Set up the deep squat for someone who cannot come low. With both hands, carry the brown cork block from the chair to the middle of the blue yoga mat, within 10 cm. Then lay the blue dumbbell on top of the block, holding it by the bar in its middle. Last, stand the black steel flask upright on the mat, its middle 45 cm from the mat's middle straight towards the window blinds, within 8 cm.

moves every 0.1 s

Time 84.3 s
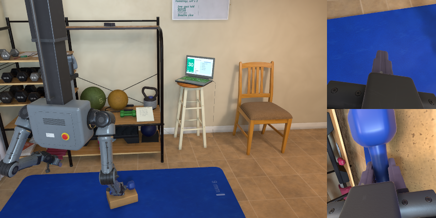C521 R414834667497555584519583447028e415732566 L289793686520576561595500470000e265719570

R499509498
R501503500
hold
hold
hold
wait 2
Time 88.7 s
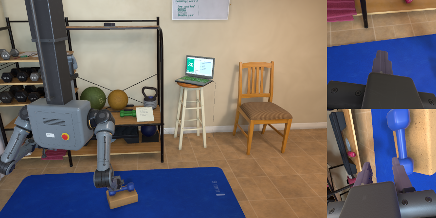C521 R415802645497555584520582447041e417710533 L275764705515567573597503477000e256719577

L480455528506497499500
L480455529506497500500
L480456529506497500500
L480456529506497499500
L480456528506497499500
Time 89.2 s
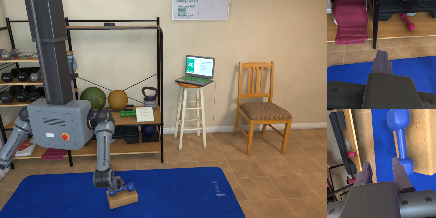C521 R415802645497555584520582447041e417710533 L264738721511558581599504483000e245719590

L480456528506497500500
L480455527506497500500
L480454526506497499500
L480453524506496499500
L481453523506496500500
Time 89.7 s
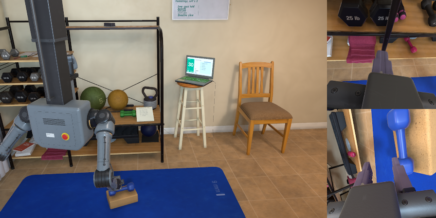C521 R415802645497555584520582447041e417710533 L253713735506548588599505490000e234715607

L481452521506497500500
L481451519505497500500
L481451517505496500500
L481449516505496500540
L482449514505496499540
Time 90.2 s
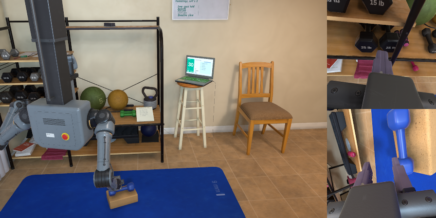C521 R415802645497555584520582447041e417710533 L242685745500539592600505498000e223704623

L483448512505496500540
L483449510505496500540
L483448508504496500540e483464517
L484447506504496500540e483460514
L484447504504496500540
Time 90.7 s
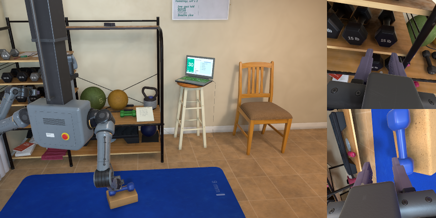C521 R415802645497555584520582447041e417710533 L233655750493531595600505506041e214685633

L484447502504495499540
L485447500504495499540
L486446499504496500532
L486446498503496500500
L486447497503496500500
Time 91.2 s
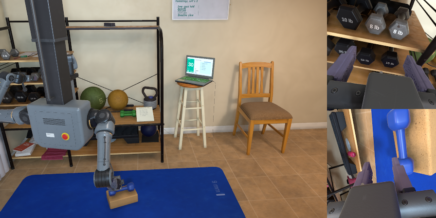C521 R415802645497555584520582447041e417710533 L225625749485524596599503514094e208661637

L485447497504495500500
L486447497504495500500
L486446497503496500500
L486446497503496500500
L486447496504496500500
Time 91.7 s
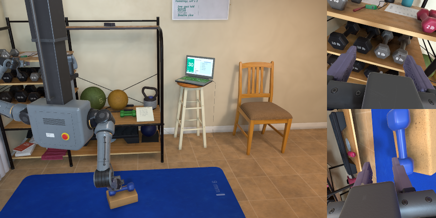C521 R415802645497555584520582447041e417710533 L217595748477518596597501523094e208634633

L487452497503496500500e509464497
L489457497503496500500
L492469498502497500500
L495481499
L498492499501499500500
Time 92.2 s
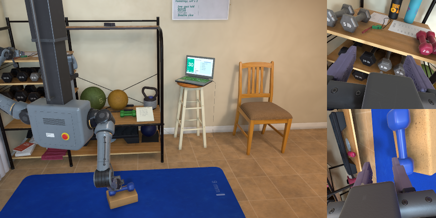C521 R415802645497555584520582447041e417710533 L212578747473515595596500528094e213619632

hold
L500500500
hold
R500499500
R500496500e502496500 L500496500e500496500
R500489500e502489500 L500489500e500489500
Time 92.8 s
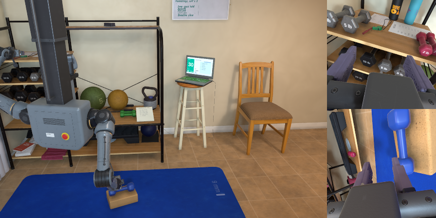C521 R415801645497555584519582447041e418709533 L212577746472514595596500528094e213618631

R500482500e500482500 L500481500e500482500
R500477500e500478499 L500476500e501477500
R500474500e500477498 L500474500e502474499
R500477500e500479499 L500477500e501477499
R500480500e500480500 L500480500e500480500
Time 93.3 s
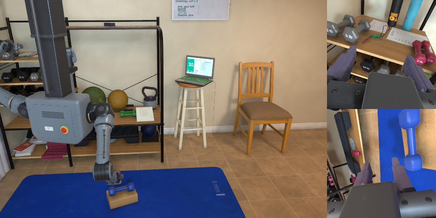C521 R415789645497555584520582447041e418697532 L212564746472514595596500528094e213605631

R500481500e500481501 L500482500e499482500
R500480500e500480500 L500480500e500481500
R500480500e500481500 L500480500e500481500
R500481500e500481500 L500481500e500481500
R500486500e500483502 L500486500e498485500
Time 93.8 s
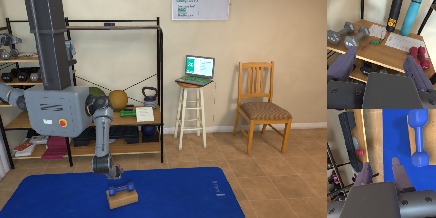C521 R415778645497555584520582447041e418686532 L212553746472514595596500528094e213595631

R500493500e499489504 L500493500e497492500
Re499496502
hold
hold
hold
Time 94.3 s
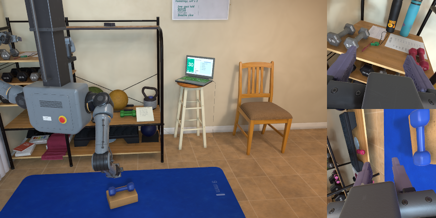C521 R415776645497555584520582447041e418684533 L212551746472514595596500528094e213593631

hold
B503502499
B509506498
B518511497
B526516495
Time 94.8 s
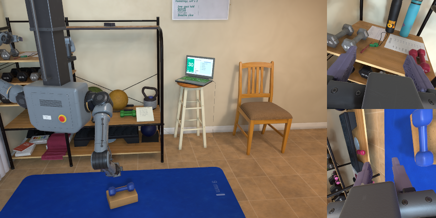C521 R413776649497555584519582447041e415684537 L211552753473515595596500528094e211593637

B534521494
B540526492
B546529491
B550531490
B553533490
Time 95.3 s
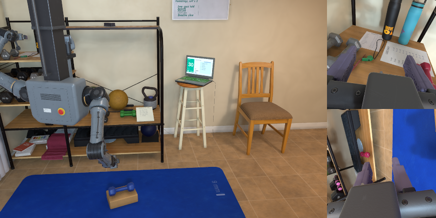C521 R404776675500555584517582446041e403684560 L205551785476514596597500524094e202593666

B555535490
B556535489
R499500500 B556535489
B554534490
B550531491
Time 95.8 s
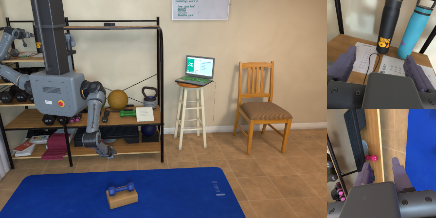C521 R393776708504555584515583446041e388684592 L199551825480514597598500520094e192593707

B546528491
B540525492
B534522493
B527517495
B519512497
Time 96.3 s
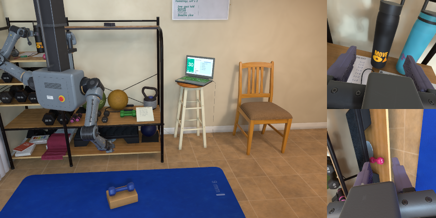C521 R387776728506554584514583445041e379684615 L197551851482514597598500518094e186593734

B510507498
hold
hold
hold
hold
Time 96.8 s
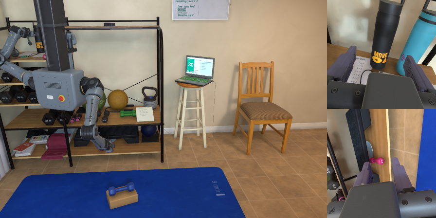C521 R388776728506555583514582445041e378684617 L197551852483515597598500517094e185593738

hold
hold
hold
hold
hold
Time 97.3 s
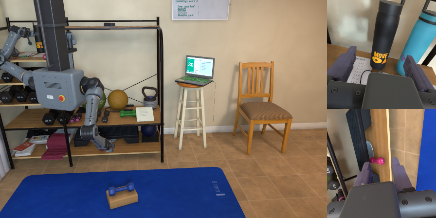C521 R387776729506555584514582445041e378684617 L197551852483514597598500517094e185593738

hold
L499502510
L499505521
L499507530
L499508534
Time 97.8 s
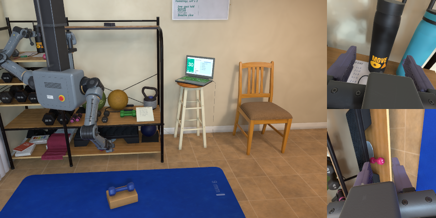C521 R387776729506555584514582445041e378684617 L196554862483515597598500518094e187590740

L499508528
L499505519
L499502510
hold
L500501500500501500500
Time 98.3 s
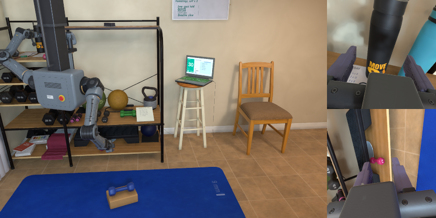C521 R387776729506555584514582445041e378684617 L196555870483514597598500517094e190588744

hold
hold
L498501511
L496503522
L496503527
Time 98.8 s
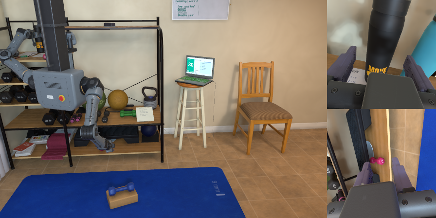C521 R387776729506555584514582445041e378684617 L195557876484515598599500517094e191586746

L496501528
L495501528
L495501526
L496500526
L496499525
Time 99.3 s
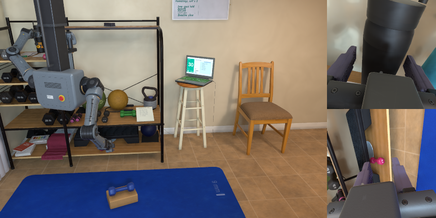C521 R387776729506555584514582445041e378684617 L192557892484515598599500516094e201581755

L497500522
L497500518
L498500510
hold
hold
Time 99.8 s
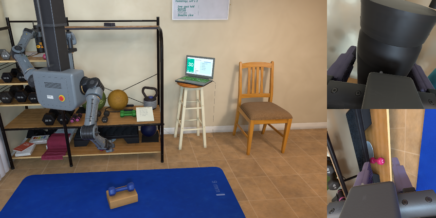C521 R387776729506555584514582445041e378684617 L191557898484515598599500517094e207579762

L500500500501499500460
L500500500501499500460
L500500500500500500460
hold
L500500500500500500460
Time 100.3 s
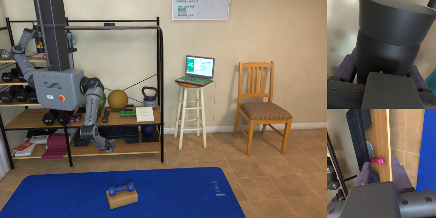C521 R387776729506555584514582445041e378684617 L191557898483514598599500517078e207579762

L500500500500500500490
L500500500500500500490
L500500500500500500490
hold
hold
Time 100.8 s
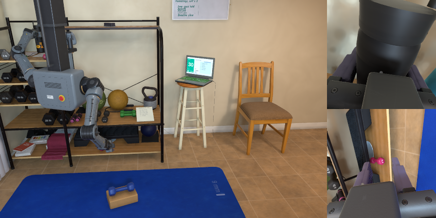C521 R387776729506555584514582445041e378684617 L191557898483514598599500517078e207579762

hold
hold
L499490500500500499500
L500479498
L503471491
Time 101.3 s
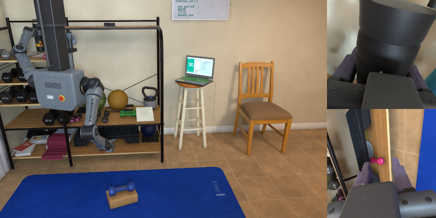C521 R388776728506555583514582445041e378684617 L191552897483515598599500517078e210577763

L503471483
L504476472
L506481462
L507483459
L507484461
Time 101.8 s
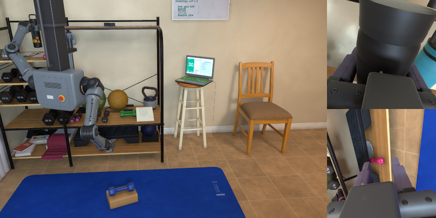C521 R387776728506555583514582445041e378684617 L194541878483514597598500517078e203574751

L505487470
L503491480
L502494490
hold
hold
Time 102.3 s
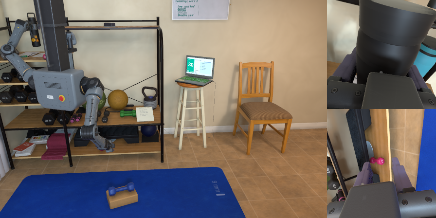C521 R388776728506555583514582445041e378684617 L196538870483514598599500517078e199574745

hold
hold
L499498501
hold
hold
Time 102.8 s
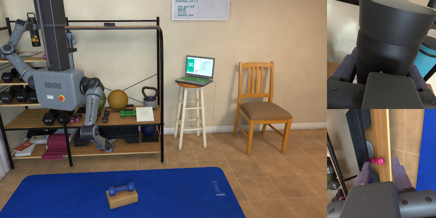C521 R387776729506555583514582445041e378684617 L195538871483514598599500517078e199574745

hold
B499499500
B494497500
B488493500
B482489500
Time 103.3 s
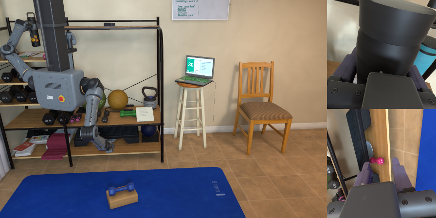C521 R388776725506555584514583445041e378684614 L196538867483514598599500517078e200574742

B477485500
B471482500
B466479500
B462477500
B457474499
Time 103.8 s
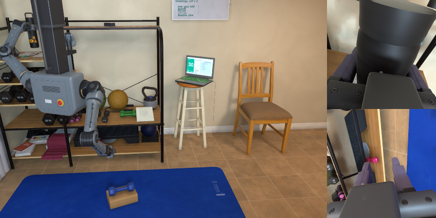C521 R394776704506555584514582445041e384684595 L202538846483514598599500517078e206574723

B453471499
B450469500
B446467500
B444466500
B442465500
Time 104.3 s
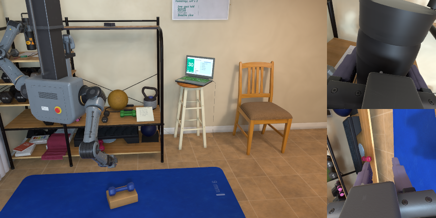C521 R404776670506555583513582445041e392684562 L212538812483514598599500517078e215574690

B441464500
B441464499
B440463499
B441463500
B442464500
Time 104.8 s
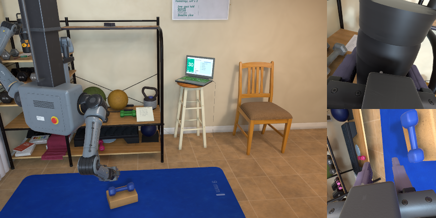C521 R414776632506555583513582445041e403684524 L222538775483514598599500517078e225574653

B443466500
B446468500
B449469500
B452471500
B456473500
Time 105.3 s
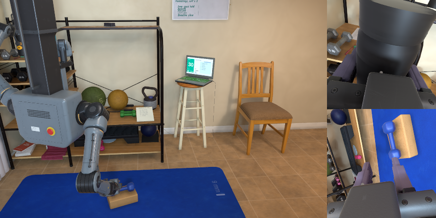C521 R423776599506555583513582445041e412684491 L231538742483514598599500517078e234574619

B461475499
B466478499
B470482500
B475486500
B481489500
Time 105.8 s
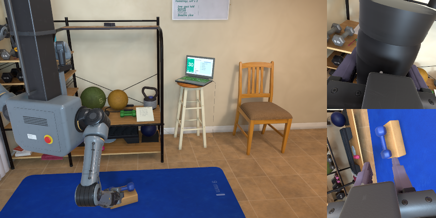C521 R428776579506555583513582445041e417684470 L237539722484514598599500517078e240574598

B487492500
B493495500
hold
hold
hold
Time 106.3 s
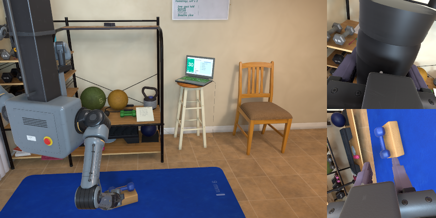C521 R429776577506555584513582445041e418684465 L238538720484514598599500517078e241574594

hold
hold
hold
hold
hold
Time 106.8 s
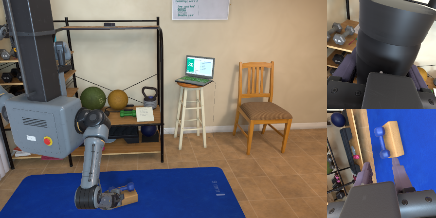C521 R429776577506555583513582445041e418684465 L237538720484514598599500517078e241574594

hold
hold
R500501501 L500500500
R499506501e500506500 L500505500e501506500
R499514501e500514500 L499512501e501513500
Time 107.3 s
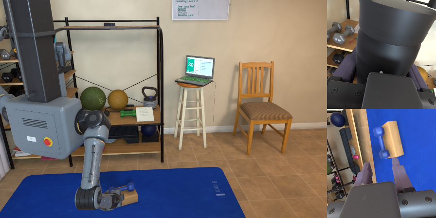C521 R429778577506555583513582445041e418685466 L238541720484514598599500517078e241575594

R499520501e500520501 L499518501e500519500
R500524501e500522502 L500523500e497523499
R500524501e500522502 L500523500e498523499
R499521501e500520500 L500519500e500520500
R499519501e500519499 L500516500e502517500
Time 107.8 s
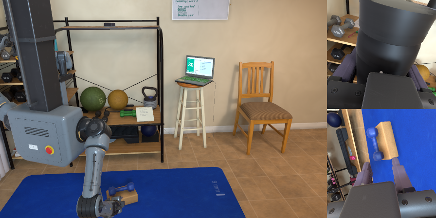C521 R429791577506555584513582445041e418696466 L237553720484514598599500517078e240588594

R499520501e500520500 L500517500e502518500
R499520500e500520500 L500518500e501519500
R499520501e500520500 L500518500e501519500
R500520501e500520500 L499518500e501519500
R500518501e500519499 L499515501e503518501
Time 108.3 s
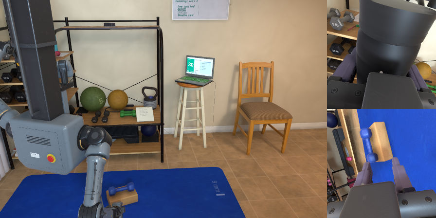C521 R429802577506555583513582445041e418708466 L237564720484514598599500517078e240599594

R499511501e500514497 L500509501e505512502
hold
hold
hold
hold
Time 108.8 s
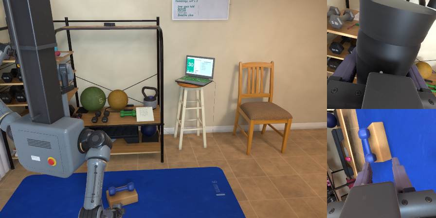C521 R429804577506555583513582445041e418711465 L238566720484514598599500517078e241602594

hold
L503507498
L506517497500501500500
L510529495500502500500
L514538493500503500500
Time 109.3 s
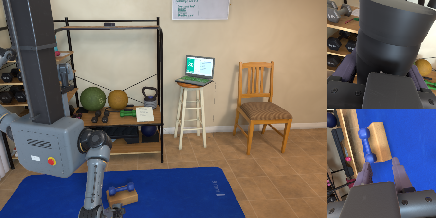C521 R429804577506555583513582445041e418711466 L241576718485514598599500515078e235608592

L517545492500503500500
L518547492500503500500
L518548493499504500500
L518548493499504500500
L518548492500503500500
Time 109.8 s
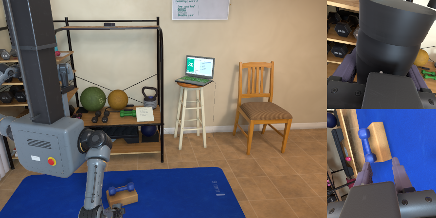C521 R429804577506555583513582445041e418711466 L251604713491514599600500509078e224630591

L518549492500503500500
L518548492500503499500
L518548492500503500500
L518548492500504500500e502557501
L518548492499504500500e504554498
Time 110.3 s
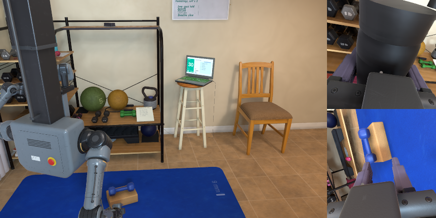C521 R429804577506555583513582445041e418711465 L262631708497514599600500503078e222661592

L517548492499503500500e507552494
L518548492500503499500e510551489
L518549492500503499500e511549484
L518548492499503500500e511546481
L518548492499504500500e512541477
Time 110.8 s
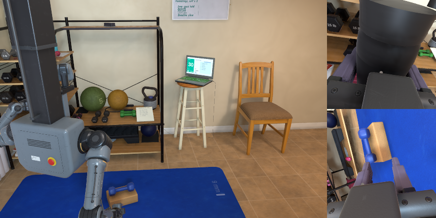C521 R429804577506555583513582445041e418711465 L272659704503514599600500497078e228690586

L518548492e513538474
L518549492500503499500e515534473
L518548491500504499500e515529472
L518548491499504500500e516526473
L518547492499503500500e517523476
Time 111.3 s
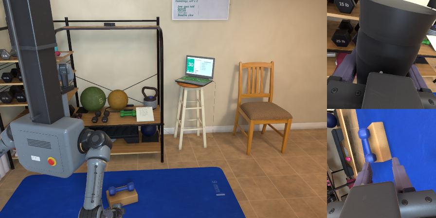C521 R429804577506555583513582445041e418711465 L282687699509514599600500491078e237708570

L518547492500503500500e517520477
L518548491500503500500e516518478
L518548491499503499500e516516481
L518548491499503499500e517515483
L518548492499503500500e516513485
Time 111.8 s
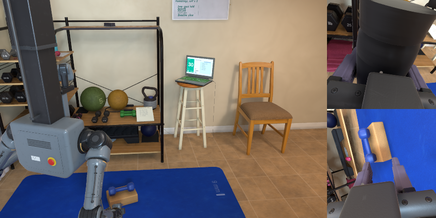C521 R429804577506555583513582445041e418711465 L292715694515514598599499485078e247719559

L518548492499503500500e516511487
L518548491500503500500e515510488
L517548491499503500500
L516549490499503500500
L515548489499503500500
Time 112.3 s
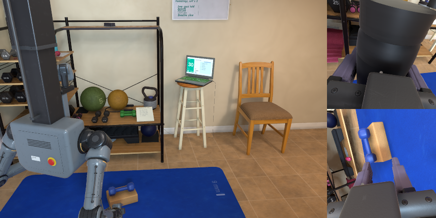C521 R429804577506555583513582445041e418711465 L302743689520513597598500479078e256725553

L514549488499503500500
L511549488499502500500
L509549487499502500500
L507549486499502500500
L504549484
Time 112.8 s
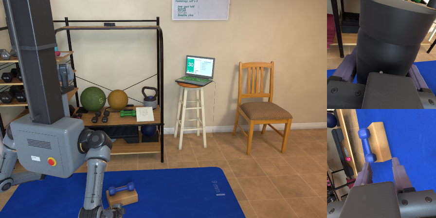C521 R429804577506555583513582445041e418711465 L307771681524513596597499475078e265729550

L502548483499501500500
L499548482
L496548481
L495548480499500501500
L495546480
